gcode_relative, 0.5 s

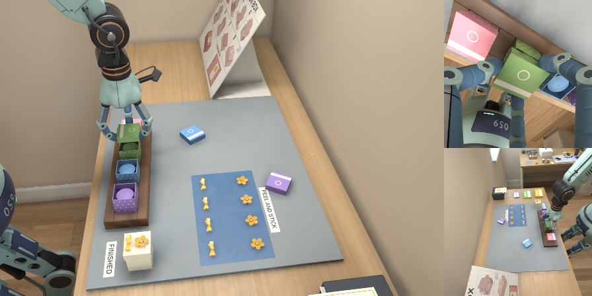R 371 56 113, 1 1 -100, -7 -100 -1, 50, tips 0 -29 146, 31 17 146, -31 17 147. Base. Camera 443 -677 673, 15 74 -66, 98 -20 1

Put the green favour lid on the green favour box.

G91 G1 X-3.6 Y-2.9 Z-5.3 A0.0 B0.0 C0.0 S35.2
M100 (index) 0.3 2.1 0.3
